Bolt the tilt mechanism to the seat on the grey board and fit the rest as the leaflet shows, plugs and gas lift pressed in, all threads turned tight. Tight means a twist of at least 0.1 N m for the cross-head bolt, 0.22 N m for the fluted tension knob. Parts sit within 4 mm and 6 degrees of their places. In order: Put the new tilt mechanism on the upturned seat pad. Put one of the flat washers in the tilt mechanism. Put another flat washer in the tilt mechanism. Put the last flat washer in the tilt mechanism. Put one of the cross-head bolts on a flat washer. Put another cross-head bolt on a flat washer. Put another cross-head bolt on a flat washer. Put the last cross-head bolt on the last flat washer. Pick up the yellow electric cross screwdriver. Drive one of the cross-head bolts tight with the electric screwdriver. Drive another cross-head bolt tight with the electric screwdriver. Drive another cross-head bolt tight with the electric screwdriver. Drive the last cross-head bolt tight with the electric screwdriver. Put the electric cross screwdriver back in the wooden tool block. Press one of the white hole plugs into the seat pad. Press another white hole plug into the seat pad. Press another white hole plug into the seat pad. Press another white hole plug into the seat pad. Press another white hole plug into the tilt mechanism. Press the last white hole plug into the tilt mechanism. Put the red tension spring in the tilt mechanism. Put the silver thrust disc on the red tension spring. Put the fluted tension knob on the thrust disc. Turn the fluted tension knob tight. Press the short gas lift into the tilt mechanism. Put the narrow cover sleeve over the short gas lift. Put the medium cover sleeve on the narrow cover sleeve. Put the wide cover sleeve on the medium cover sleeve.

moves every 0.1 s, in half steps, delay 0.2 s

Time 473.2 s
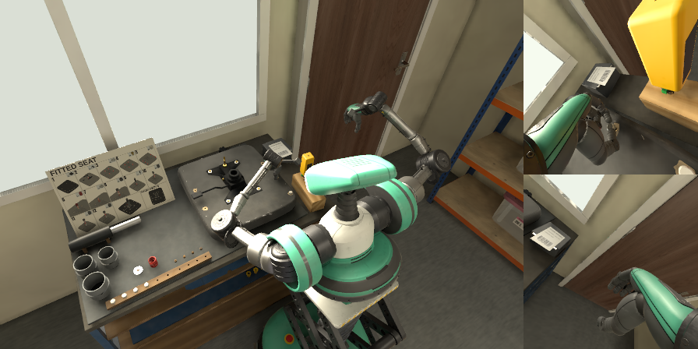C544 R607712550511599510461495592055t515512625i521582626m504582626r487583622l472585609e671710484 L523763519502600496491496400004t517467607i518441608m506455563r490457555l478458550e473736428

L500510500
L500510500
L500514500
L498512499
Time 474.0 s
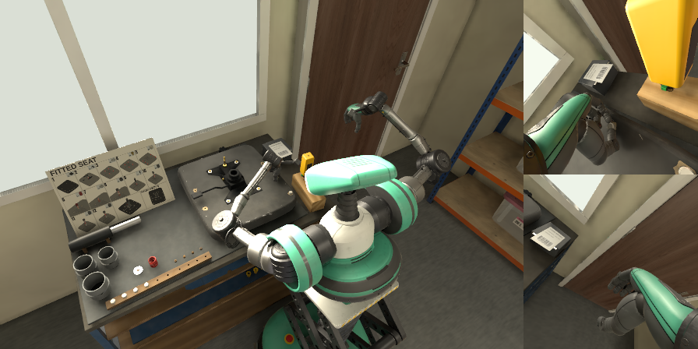C544 R607712550511599510461495592055t515512625i521582626m504582626r487583622l472585609e671709484 L523766519502600495491496401004t517467607i518441608m506455563r490457555l478458550e473737427

hold
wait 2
L498502499t501489494i502512494r500500501l500500501
L499506497t502484491i503516491
L499510497t502484490i503516490
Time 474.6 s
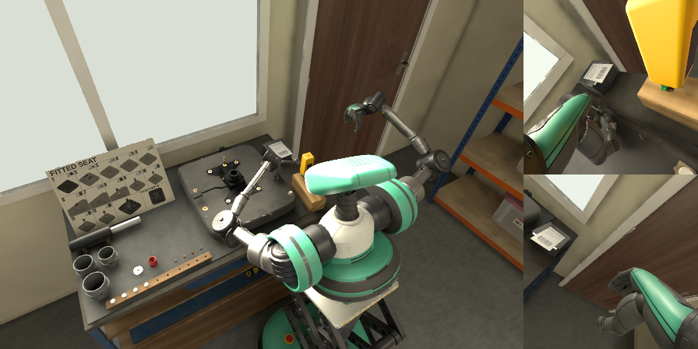C544 R607712550511599510461495592055t515512625i521582626m504582626r487583622l472585609e671710484 L523766519502600495491496401004t517467607i518441608m506455563r490457556l478458550e473737427

L498516499t502483490i503517490
L500520500i503517490r499500499
L500524500
L501530498
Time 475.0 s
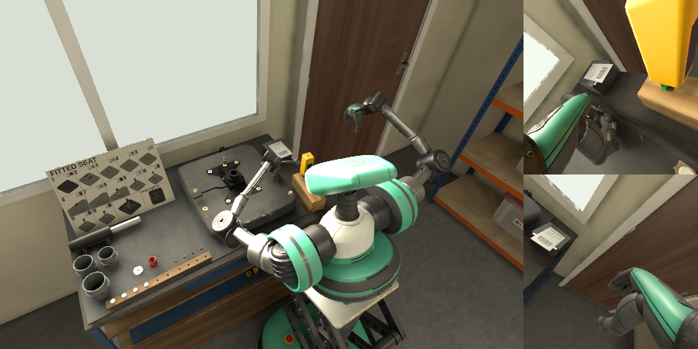C544 R607711549511599510461495592055t515512625i521582626m504582626r487583622l472585609e671709484 L522766519503600496491496400004t517467606i520441607m506455563r490457557l478458551e473738427

L498534499
L498536499
L498502504500500500500
L499502502497500501500
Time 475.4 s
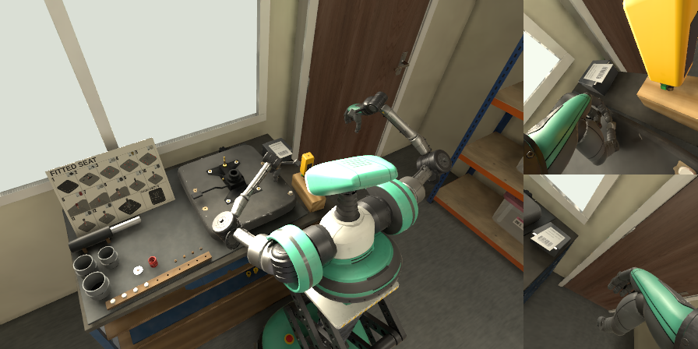C544 R607711549511599510461495592055t515512625i521582626m504582626r487583622l472585609e671709484 L523766519503600497491497400004t517467606i519440607m506455563r489457556l478458551e473738427

hold
R500498500
hold
hold
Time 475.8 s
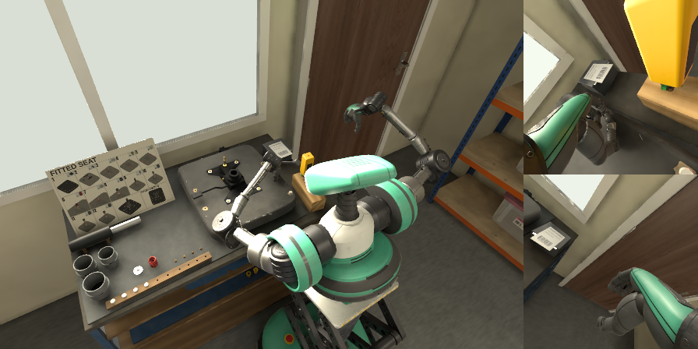C544 R607712550511599510461495592055t515512625i521582626m504582626r487583622l472585609e671710484 L523766519502600496491496400004t517467607i519441608m506455563r489457556l478458551e473738427

L499500497498500499500
L499494497
hold
R499498497
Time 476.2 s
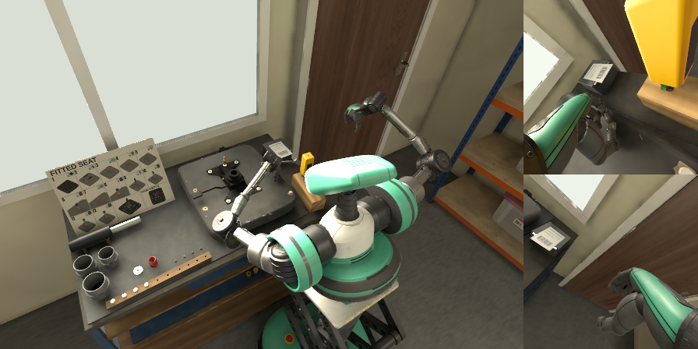C544 R607712550511599510461495592055t515512625i521582626m504582626r487583622l472585609e672710484 L523766519503600495491496401004t516467607i519441608m506455563r489457556l478458551e473738427

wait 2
Lt502486492i502513492
L499494497t501495498i501505498
Lt500501500i500499500
L497492496
L485480485t499503500i499498499
